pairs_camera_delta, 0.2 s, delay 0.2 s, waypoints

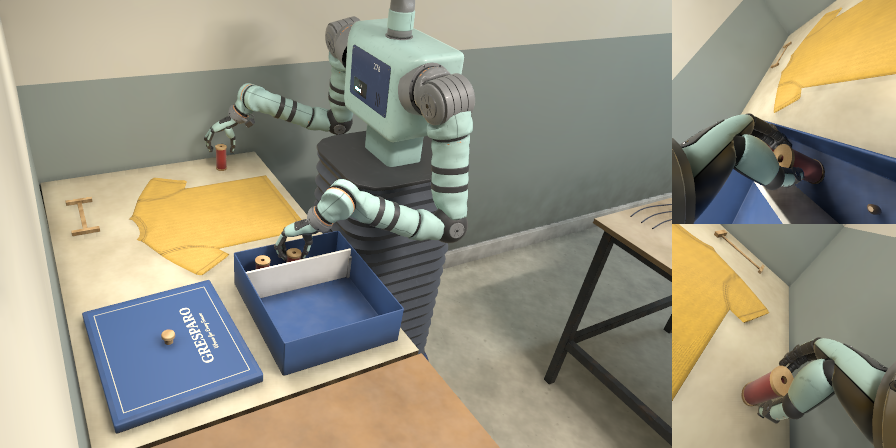R -369 -242 1861, -9 83 54, -100 -5 -8, 53, tips 12 6 105, 18 72 106, 3 72 105. L -102 74 1414, -10 83 55, 99 10 4, 28, tips 13 -19 105, 18 -59 105, 4 -61 105. Base. Camera 923, 8 -83 -55

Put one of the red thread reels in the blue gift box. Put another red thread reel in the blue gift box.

R: position x=+0 y=+0 z=+0 rotation rx=+0.1 ry=-0.1 rz=-0.5 grip=+1 thumb thumb_x=+0 thumb_y=+0 thumb_z=+0 index index_x=+0 index_y=+0 index_z=+0 middle middle_x=+0 middle_y=+0 middle_z=+0 | L: position x=+0 y=+2 z=+2 rotation rx=+0.2 ry=+0.2 rz=-0.4 grip=-16 thumb thumb_x=+0 thumb_y=-10 thumb_z=-2 index index_x=+0 index_y=+5 index_z=-1 middle middle_x=+1 middle_y=+6 middle_z=-2 | base forward=+0 left=+1 turn_left=+0.0
